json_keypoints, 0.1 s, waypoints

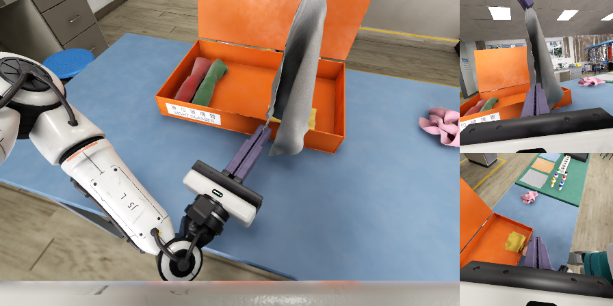R 450 -98 373, -1 -60 -80, -100 3 0, 2. L 413 -65 139, 83 -55 11, -55 -84 0, 2. Base. Head 0 55. Camera 142 0 460, 57 0 -82, 0 -100 0
{"right": {"points": [451.8, -25.7, 468.8, 461.0, -98.5, 373.2, 439.3, -97.9, 373.1]}, "left": {"points": [312.9, 0.8, 126.1, 406.6, -73.7, 139.2, 418.6, -55.4, 139.2]}, "base": [0.0, 0.0, 0.000], "head": [-0.001, 0.959]}

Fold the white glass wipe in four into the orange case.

{"right": {"points": [450.8, -25.7, 469.0, 459.7, -98.4, 373.4, 439.7, -98.1, 373.4]}, "left": {"points": [312.4, 1.5, 126.6, 407.1, -71.8, 139.3, 418.0, -55.0, 139.3]}, "base": [0.0, -0.1, 0.000]}
